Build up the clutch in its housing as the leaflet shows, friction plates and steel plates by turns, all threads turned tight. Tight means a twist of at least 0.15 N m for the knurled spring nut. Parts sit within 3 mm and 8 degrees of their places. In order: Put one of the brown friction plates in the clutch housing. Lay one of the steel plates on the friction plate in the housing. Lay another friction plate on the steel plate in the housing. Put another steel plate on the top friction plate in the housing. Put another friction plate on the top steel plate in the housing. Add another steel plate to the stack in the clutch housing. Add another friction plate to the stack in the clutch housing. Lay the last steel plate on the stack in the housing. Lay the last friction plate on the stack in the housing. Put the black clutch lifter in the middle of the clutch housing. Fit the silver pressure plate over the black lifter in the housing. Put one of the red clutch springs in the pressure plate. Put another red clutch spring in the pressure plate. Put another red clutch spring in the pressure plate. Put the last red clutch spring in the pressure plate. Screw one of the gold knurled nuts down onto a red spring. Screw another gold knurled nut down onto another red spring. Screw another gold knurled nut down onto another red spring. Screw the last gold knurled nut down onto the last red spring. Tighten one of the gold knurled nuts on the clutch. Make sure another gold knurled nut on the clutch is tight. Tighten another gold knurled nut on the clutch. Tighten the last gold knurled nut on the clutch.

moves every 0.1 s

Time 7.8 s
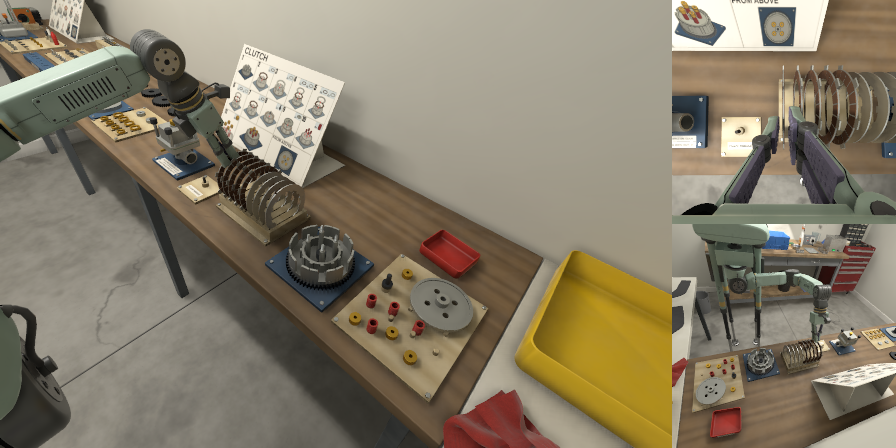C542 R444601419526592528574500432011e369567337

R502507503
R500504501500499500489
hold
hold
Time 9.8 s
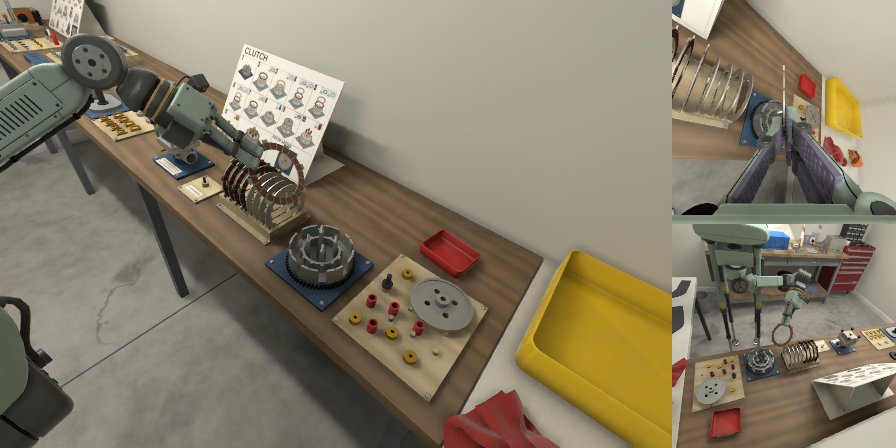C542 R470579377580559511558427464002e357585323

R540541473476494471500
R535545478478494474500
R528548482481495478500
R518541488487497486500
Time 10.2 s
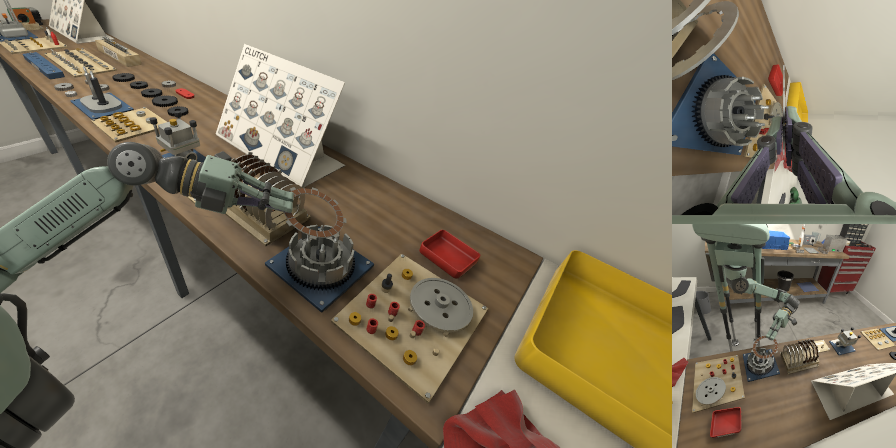C542 R485597368596527505528404495002e362617313

R510530493493499493500
R504516498497499497500
hold
hold
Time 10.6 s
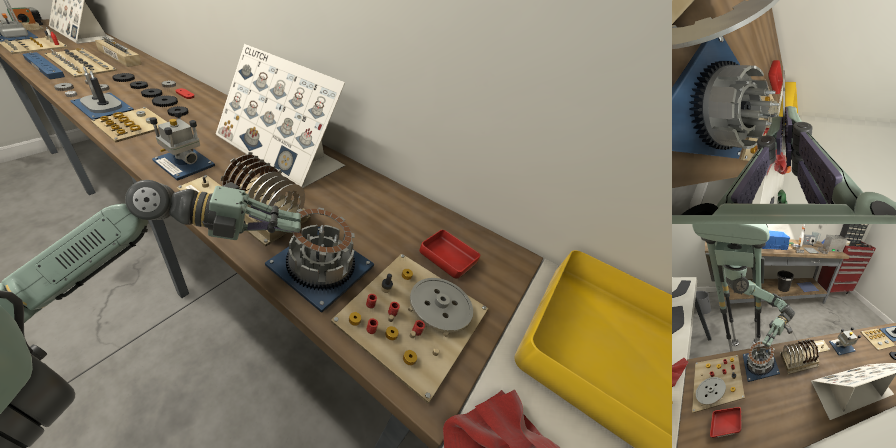C542 R487605366598520505520402501002e365626307

hold
R500500500
hold
Re506508499
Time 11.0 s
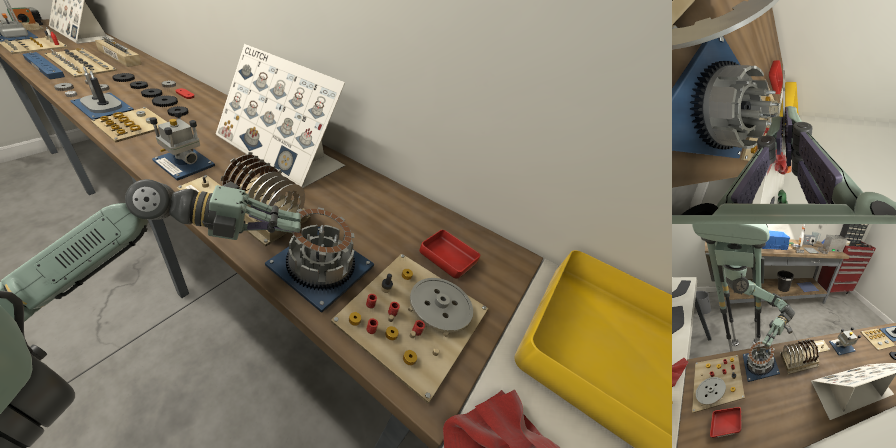C542 R487605366598521505521402501002e365626307

Re512516498
Re515519498
R501502500e514516497
R502507500e509512496
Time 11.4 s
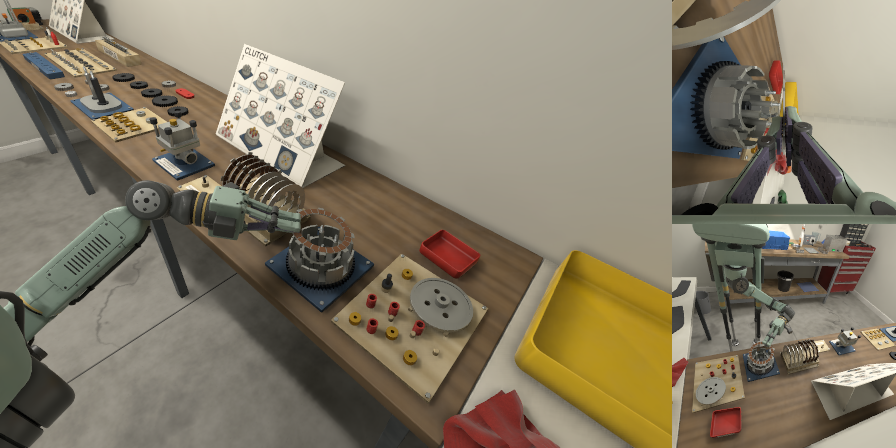C542 R488605366598521505521402501002e370633306

R502512500e505508494
R501515500e503508493
R500515500e503507492
R500514500e503507493
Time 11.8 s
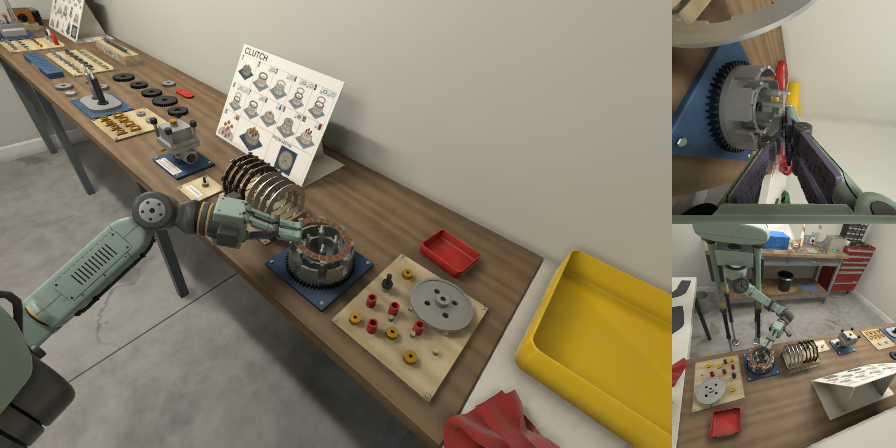C542 R488612366598520505520402501002e372637302

R500512500e503505494
R500510499500500501500e502504495
R499507500
R499504500
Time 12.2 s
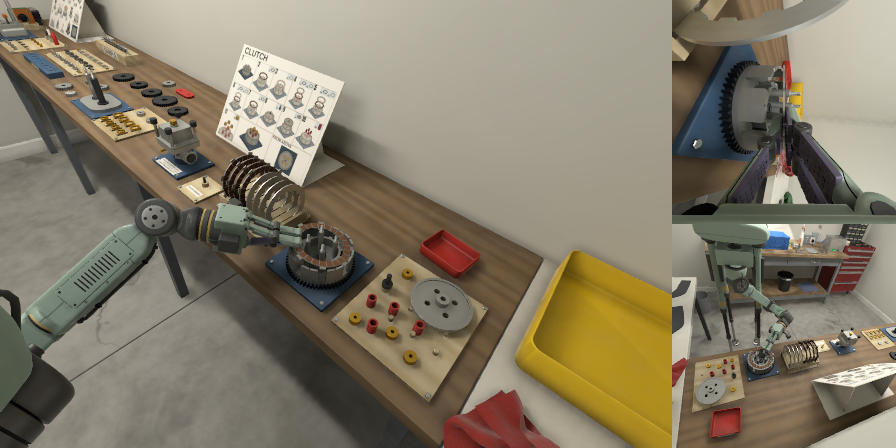C542 R488615366598521505521402501002e373639301

R500503500e504505498
Re512512497
Re519518496
Re523520495
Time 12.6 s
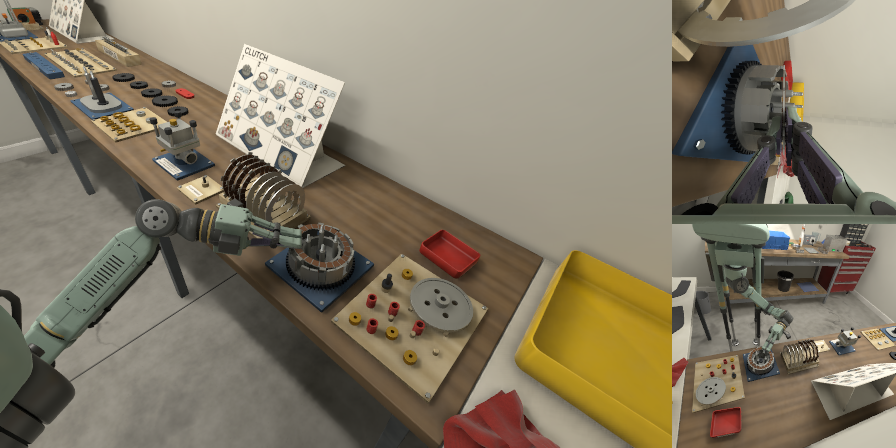C542 R488616366598521505521402501002e378643299

Re525521495
R499500500500500500510e524518495
Re515511497
hold
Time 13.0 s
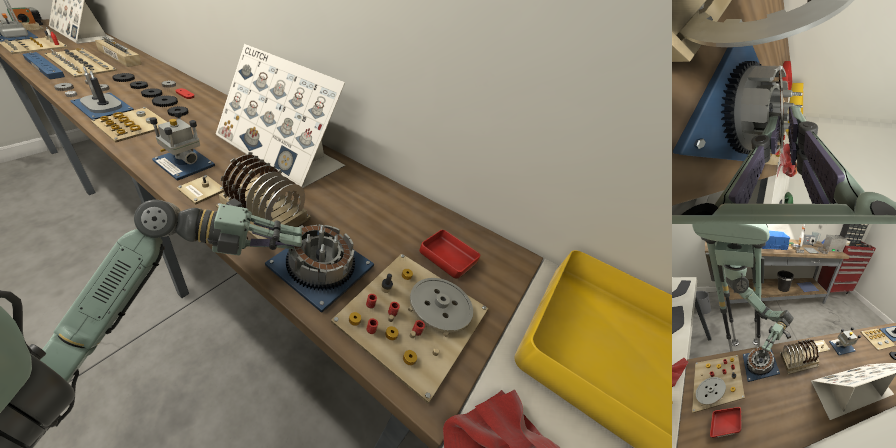C542 R488615366598521505521402501014e387650298

hold
hold
R497501500500500500493e503502498
R493500499e505505496
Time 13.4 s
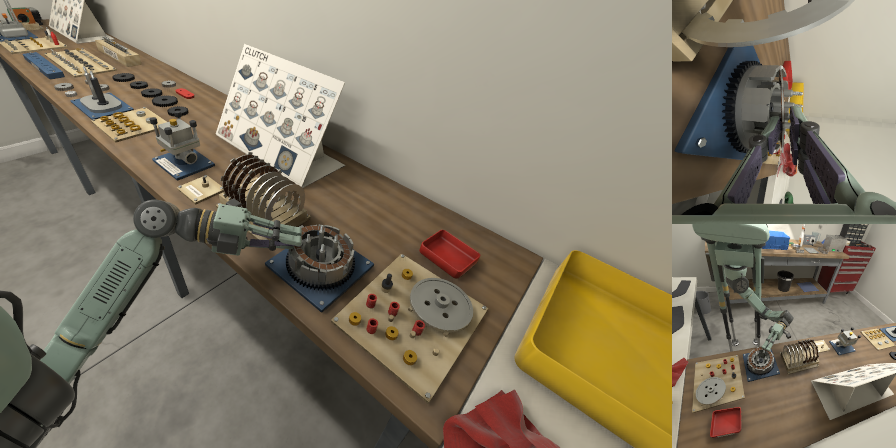C542 R487616366598521505521402501013e388651297

R489498499e506505495
R488497499e506504496
R490497500e506504497
R493498500e506503499
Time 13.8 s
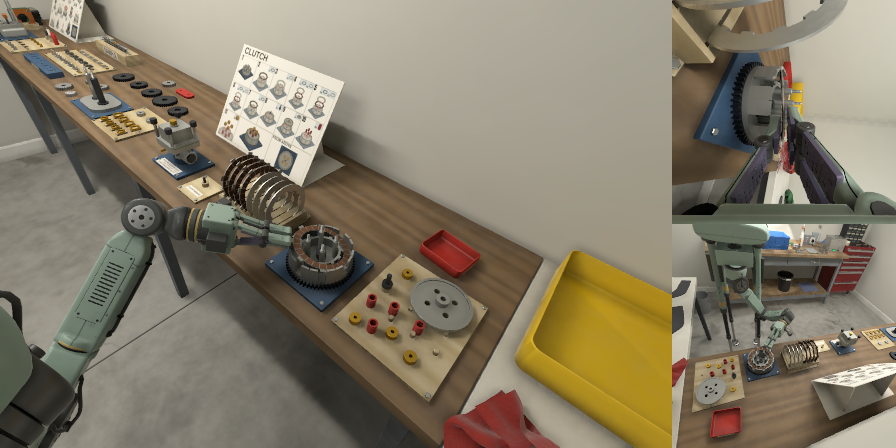C542 R482614366598521505521402501007e391653295

R497493500e500498504
R499488500500501500500
R502488500
R505492501
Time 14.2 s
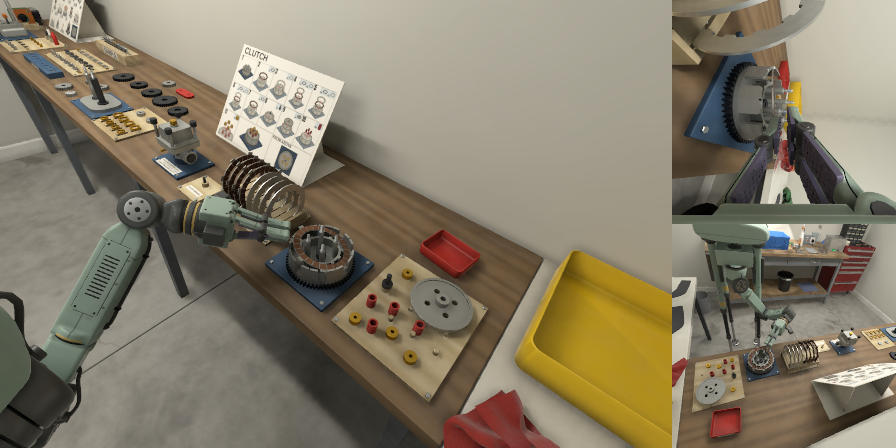C542 R483610366598521504521402501007e389651299

R509498501
R511503501
R509507500
R505510500
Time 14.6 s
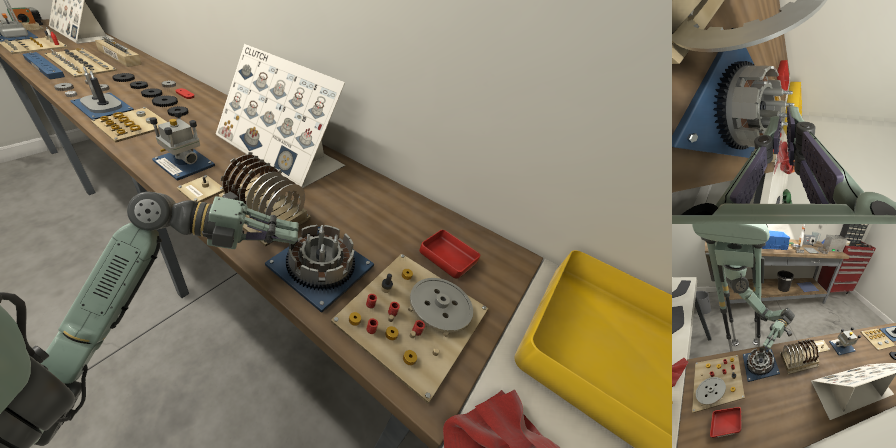C542 R486612366598521504521402501007e390651299

R501510500
R500508500
R500505500
R499501500
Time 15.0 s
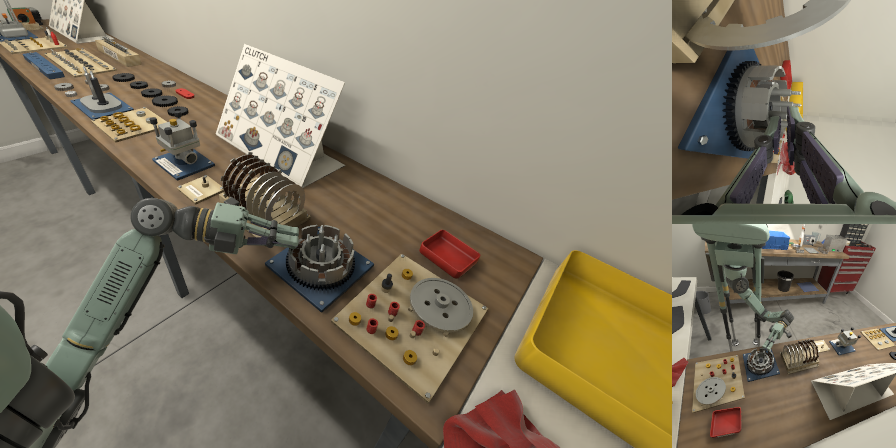C542 R486615366598521505521402501007e392653297

R496494500
R493487500
R492483500
R491481499
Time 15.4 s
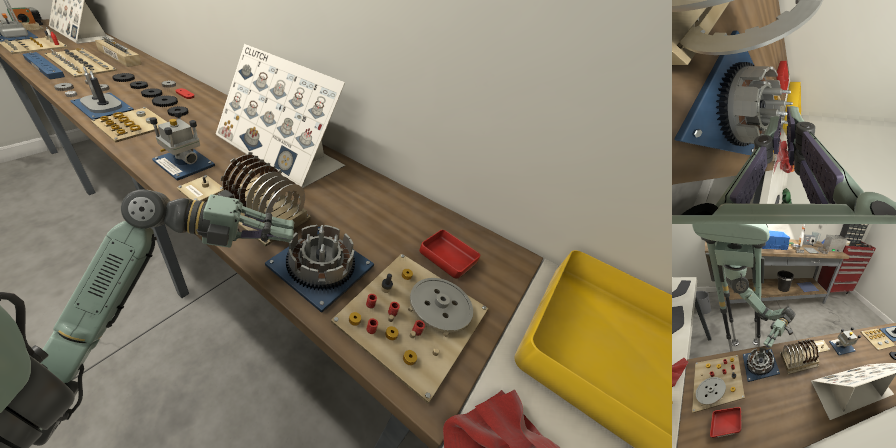C542 R483609366598521505521402501007e389651299

R493485499
R497491500
R499496500
hold
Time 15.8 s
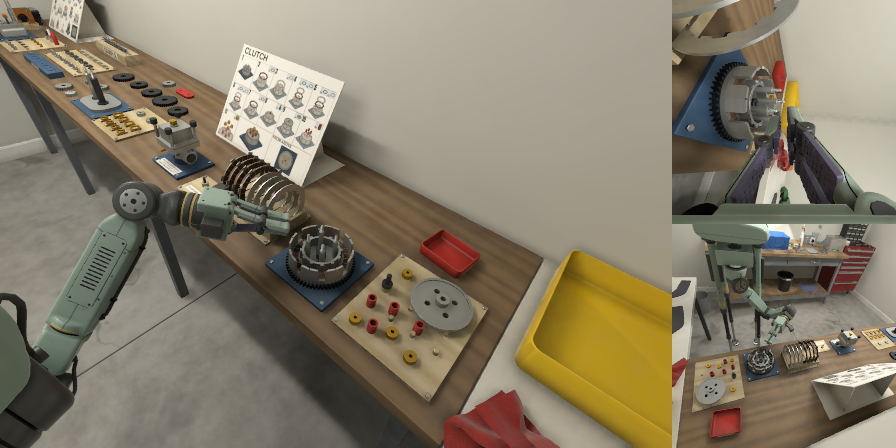C542 R482606366598521505521402501007e387649301

hold
hold
R497492504505503508504
R494483508510505516500
R492474511516508523500e470440557
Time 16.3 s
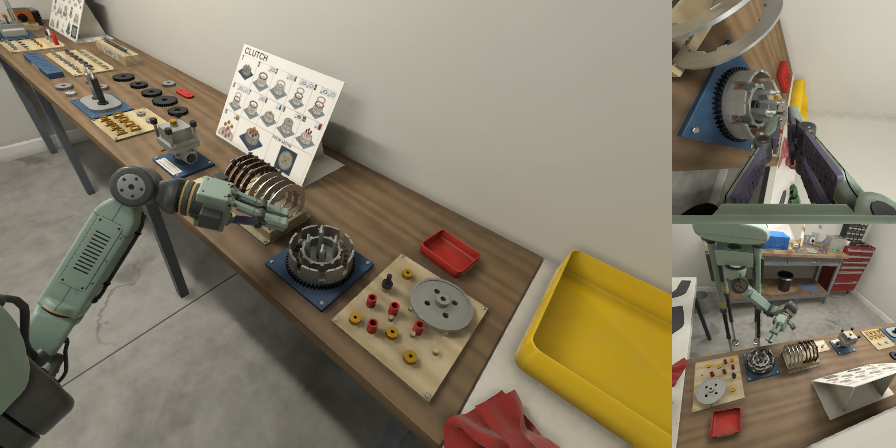C542 R481602367595532503532406493011e380640310

R492472512518509527500e477429559
R492474515520510530500e484419557
R492481518521510531500
R494492521521511532500
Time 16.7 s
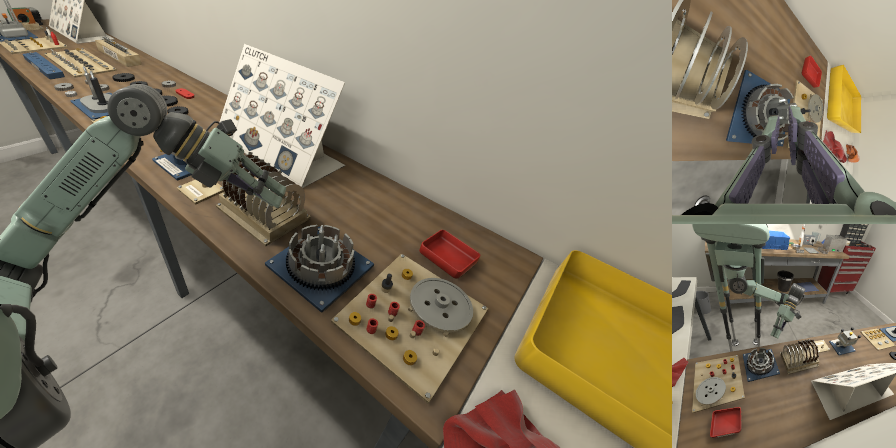C542 R477592374574568505564433462011e373608333

R496501523521511531500
R497507524521510531500
R497508524520509529500
R498507520516507523500
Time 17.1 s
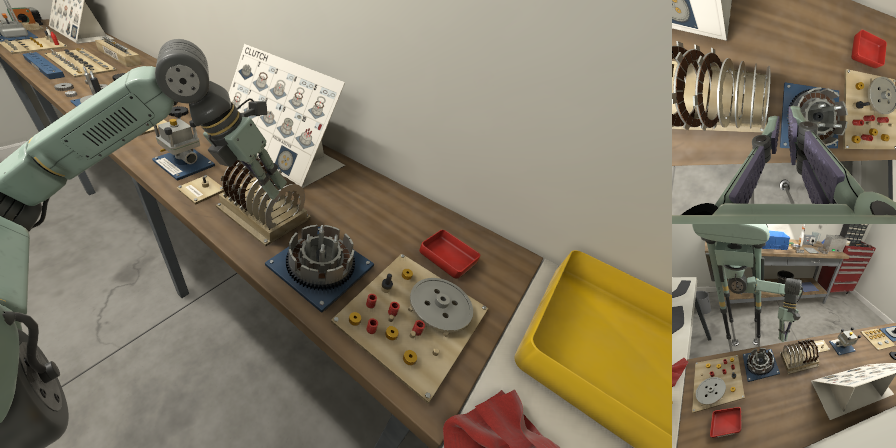C542 R476594384539590520576481438011e378583344

R499506514511505517500
R499504507506503509500
hold
R500500500501500500500
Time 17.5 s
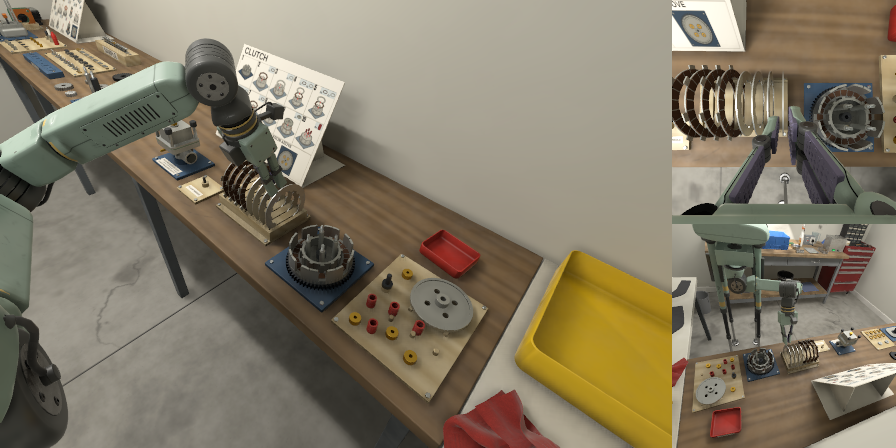C542 R475595388526592528574500433011e381577346

hold
R500500500
R501504501
R502508502
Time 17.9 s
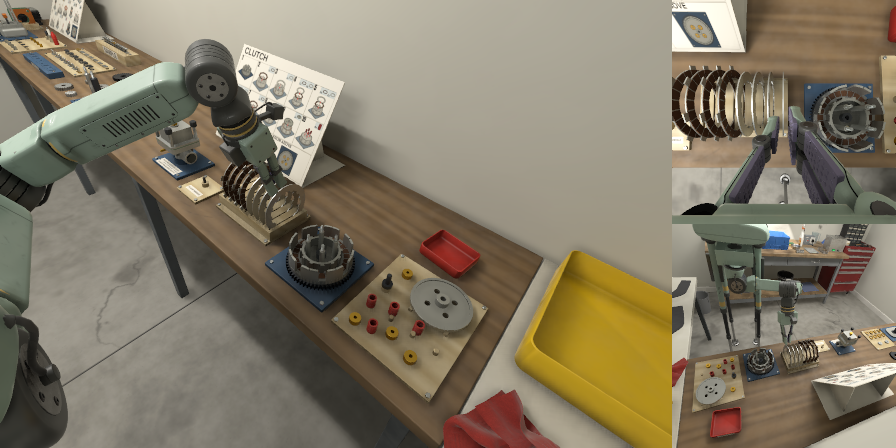C542 R475596388526592528574500433011e381577346

R504513504501500500500
R504516505
R504515505
R503512504
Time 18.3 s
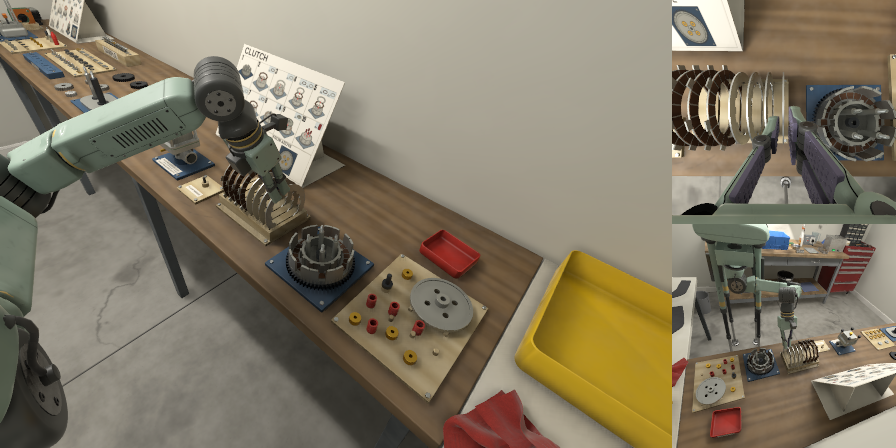C542 R477602390526592529574501433011e382580347

R502508502
R501504501500500499489
R501501500499500500500
hold
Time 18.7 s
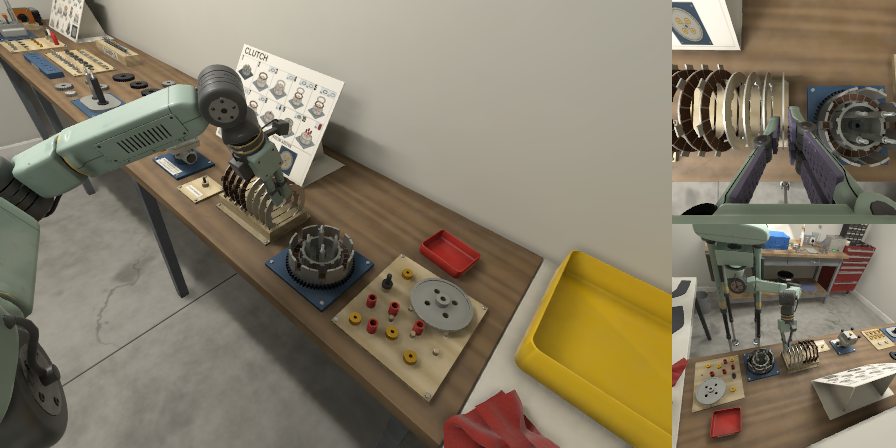C542 R478604390526592529574500433006e382581347

R500500500
hold
hold
hold
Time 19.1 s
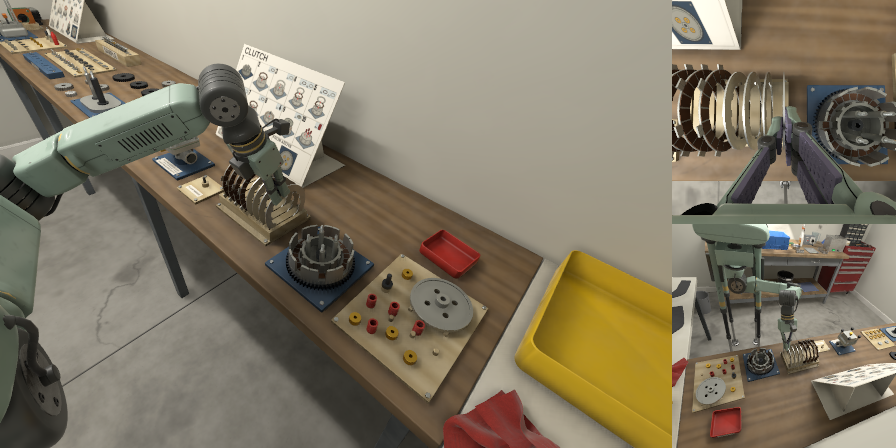C542 R478604390526592529574500433001e382581347

hold
hold
R500484500
R500468499499500499500
R503459492494497491500
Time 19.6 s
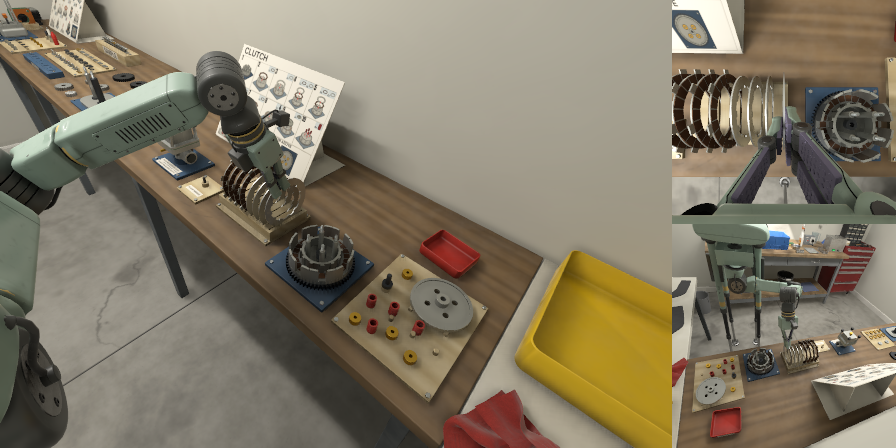C542 R478598390526592528574499433001e383577348

R506460484488493482500
R508470478483490474500
R510481475480489470500e489543489
R510492474478489468500e490558484
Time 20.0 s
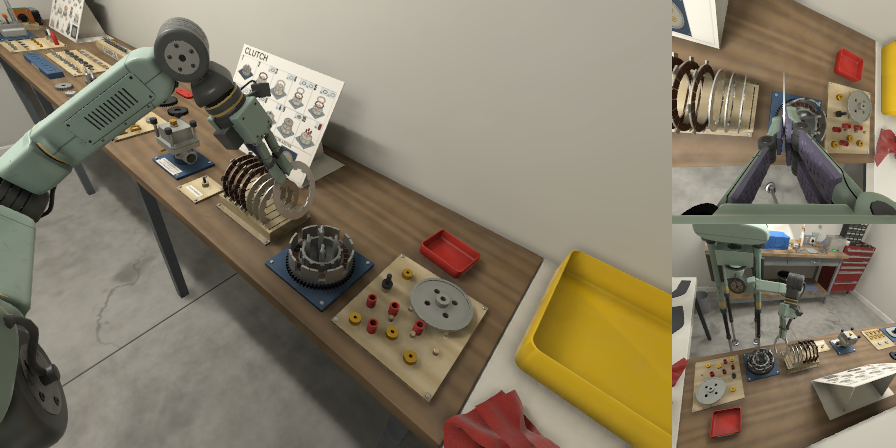C542 R481585381554583513575460447001e380585345

R510501475478489468500
R510511477478489468500
R510520479479489469500
R510531481480489470500
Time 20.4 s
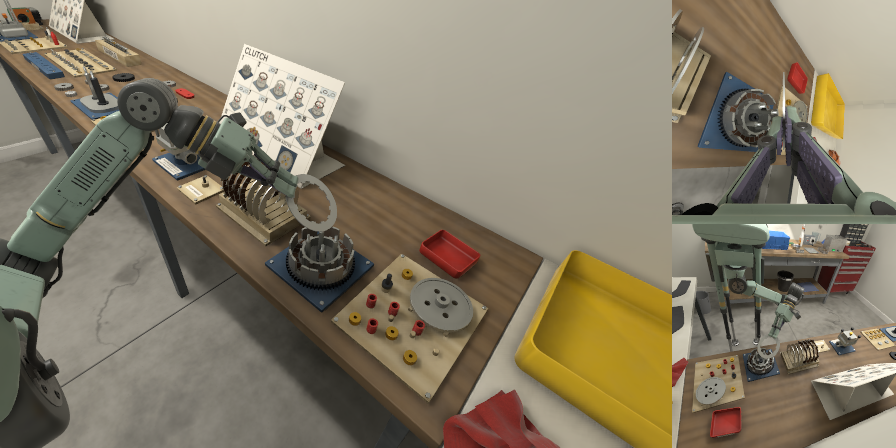C542 R485589372585553503552418478001e378616332

R510537483481490473500e512578437
R508534488487494481500e512554447
R505528493493497490500
R503516498497499497500
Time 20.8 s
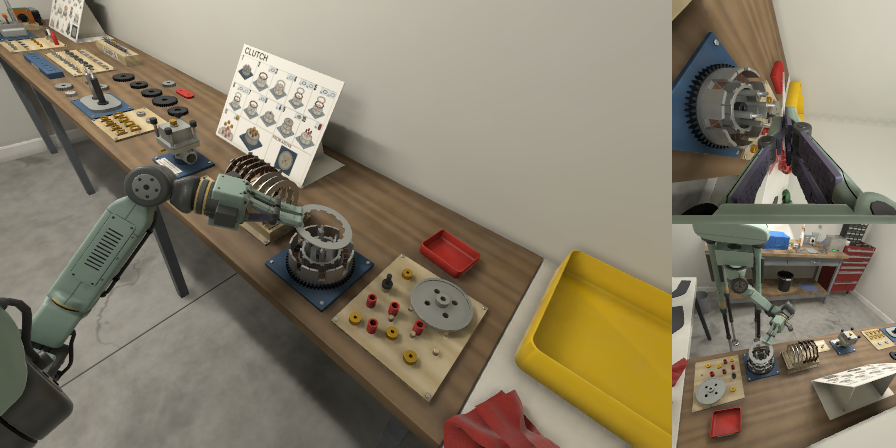C542 R489602366596526505526404500001e383643310

R501506500
hold
R499500500500500500500
R500500500
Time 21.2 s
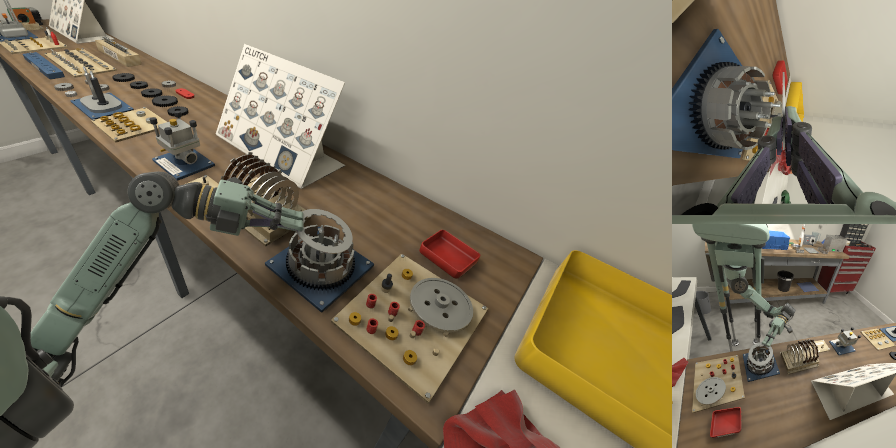C542 R489604366596526504526404501001e384643309

R500504500500500499500
R501510500500501499500
R500515501
R500517501
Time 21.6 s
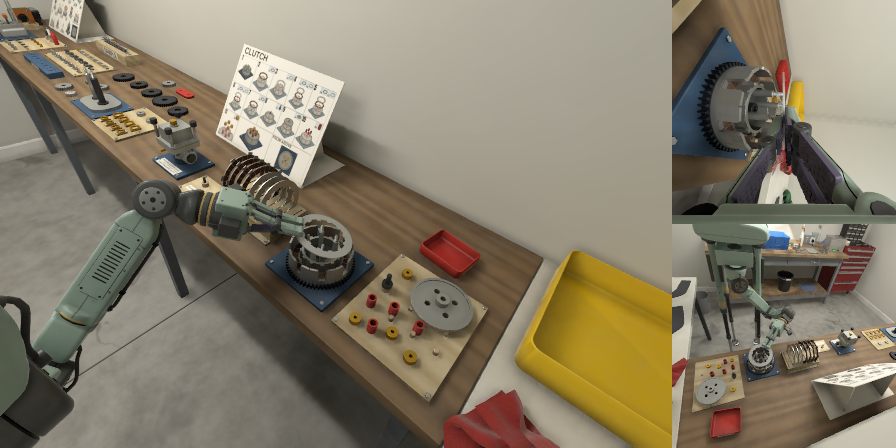C542 R489609367597525504525403501001e386646306

R500518500
R500516500
R500512500
R500509500
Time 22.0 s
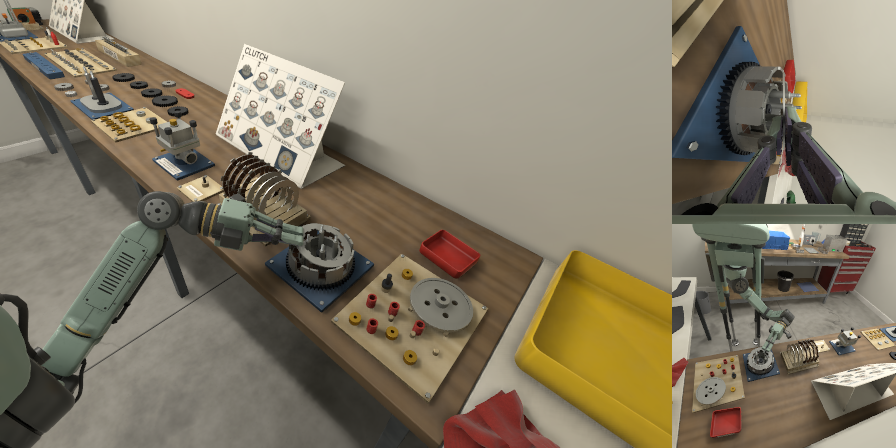C542 R489615367597525504525403501001e388650302

R500506500
R500503500500500500510
R500501500
R500500500500500500505
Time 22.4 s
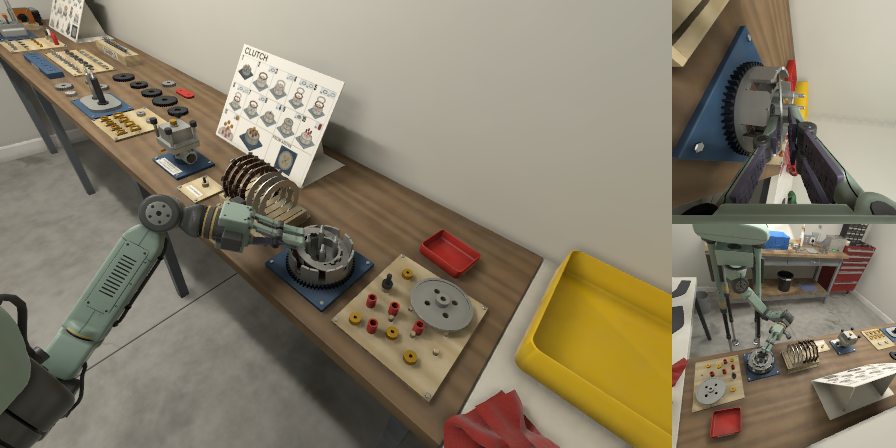C542 R489616366597525504525403501012e389650301

R500501500
R499501500
R496499500
R493498500
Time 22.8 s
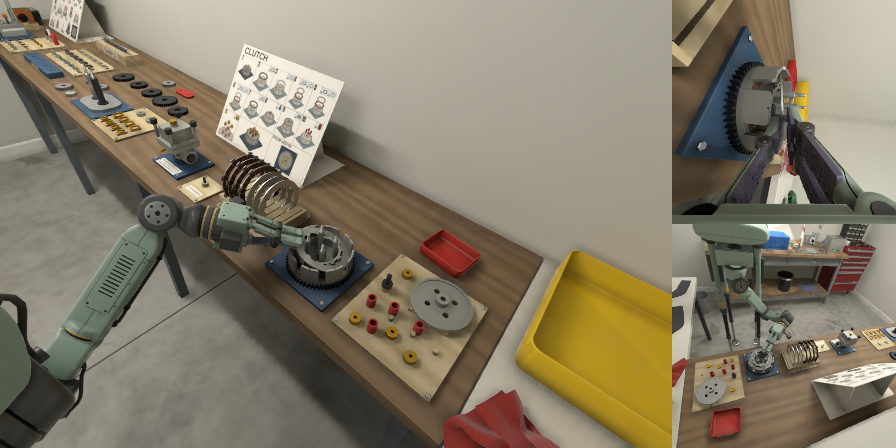C542 R487616367597526504526403501007e388650300

R490497499
R488496499
R490497500
R493498500
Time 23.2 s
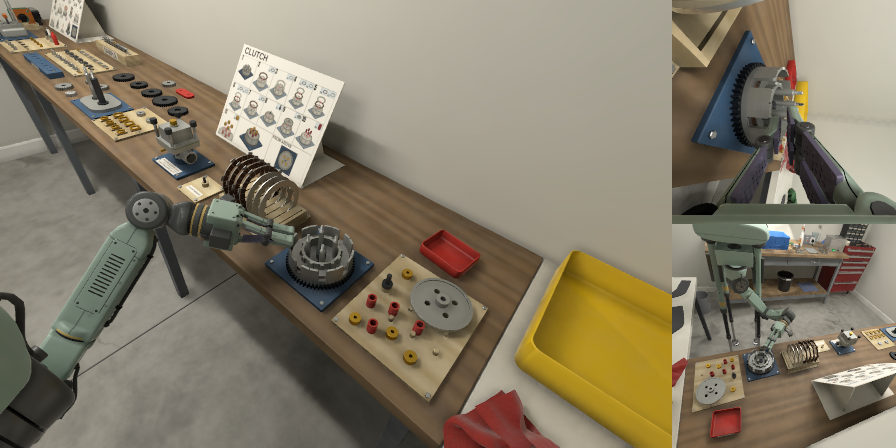C542 R484615366597526504526403501007e387650299

R496495500500500499500
R498489499500500498500
R499484499500499498500
R499482499500499497500
